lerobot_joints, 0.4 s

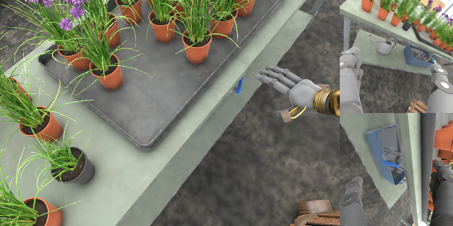R joints -38 25 119 -29 -67 84, 313 -476 762, 40 -62 -67, 37 -56 74, 126, tips 0 -75 145, 23 74 147, 0 74 147, -23 74 147. L joints 25 33 58 100 -80 29, 644 346 909, 42 -84 -34, -72 -53 44, 126, tips 0 76 145, 23 -74 147, 0 -74 147, -23 -74 147. Torso joints 778. Camera 589 -128 1379, 5 -47 -88, -99 8 -10
{"right_j1.pos": -38.0, "right_j2.pos": 25.3, "right_j3.pos": 118.7, "right_j4.pos": -28.7, "right_j5.pos": -66.9, "right_j6.pos": 84.1, "right_grip.pos": 100, "right_thumb_x.pos": 0.0, "right_thumb_y.pos": -75.3, "right_thumb_z.pos": 145.1, "right_index_x.pos": 23.0, "right_index_y.pos": 73.7, "right_index_z.pos": 146.7, "right_middle_x.pos": 0.0, "right_middle_y.pos": 73.7, "right_middle_z.pos": 146.7, "right_ring_x.pos": -23.0, "right_ring_y.pos": 73.7, "right_ring_z.pos": 146.7, "left_j1.pos": 25.0, "left_j2.pos": 32.8, "left_j3.pos": 58.1, "left_j4.pos": 99.9, "left_j5.pos": -80.0, "left_j6.pos": 28.6, "left_grip.pos": 100, "left_thumb_x.pos": 0.0, "left_thumb_y.pos": 75.8, "left_thumb_z.pos": 144.9, "left_index_x.pos": 23.0, "left_index_y.pos": -74.1, "left_index_z.pos": 146.5, "left_middle_x.pos": 0.0, "left_middle_y.pos": -74.1, "left_middle_z.pos": 146.5, "left_ring_x.pos": -23.0, "left_ring_y.pos": -74.1, "left_ring_z.pos": 146.5, "t1.pos": 778.0}

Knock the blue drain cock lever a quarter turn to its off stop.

{"right_j1.pos": -38.2, "right_j2.pos": 25.9, "right_j3.pos": 119.5, "right_j4.pos": -28.1, "right_j5.pos": -67.6, "right_j6.pos": 84.1, "right_grip.pos": 100, "right_thumb_x.pos": 0.0, "right_thumb_y.pos": -75.3, "right_thumb_z.pos": 145.1, "right_index_x.pos": 23.0, "right_index_y.pos": 73.6, "right_index_z.pos": 146.8, "right_middle_x.pos": 0.0, "right_middle_y.pos": 73.6, "right_middle_z.pos": 146.8, "right_ring_x.pos": -23.0, "right_ring_y.pos": 73.6, "right_ring_z.pos": 146.8, "left_j1.pos": 24.9, "left_j2.pos": 33.1, "left_j3.pos": 59.0, "left_j4.pos": 100.0, "left_j5.pos": -80.0, "left_j6.pos": 29.4, "left_grip.pos": 100, "left_thumb_x.pos": 0.0, "left_thumb_y.pos": 75.8, "left_thumb_z.pos": 144.9, "left_index_x.pos": 23.0, "left_index_y.pos": -74.1, "left_index_z.pos": 146.5, "left_middle_x.pos": 0.0, "left_middle_y.pos": -74.1, "left_middle_z.pos": 146.5, "left_ring_x.pos": -23.0, "left_ring_y.pos": -74.1, "left_ring_z.pos": 146.5, "t1.pos": 734.6}
